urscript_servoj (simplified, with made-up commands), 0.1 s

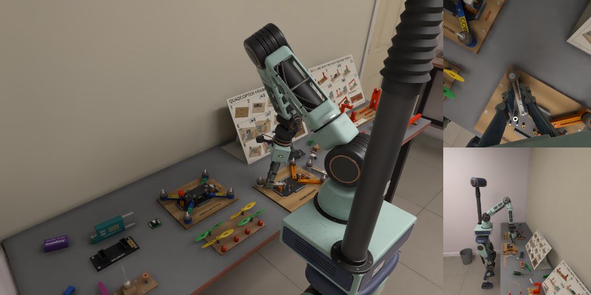R joints -9 48 -41 127 81 39 40, 398 -133 36, 12 12 -98, 70 -71 0, 15. Torso joints 429. Base. Camera -277 664 833, 66 -54 -53, -64 -77 -1
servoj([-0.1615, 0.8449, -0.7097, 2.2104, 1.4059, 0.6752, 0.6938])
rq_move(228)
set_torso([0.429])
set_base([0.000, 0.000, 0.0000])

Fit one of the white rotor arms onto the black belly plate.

servoj([-0.1606, 0.8450, -0.7093, 2.2092, 1.4027, 0.6761, 0.6879])
rq_move(199)
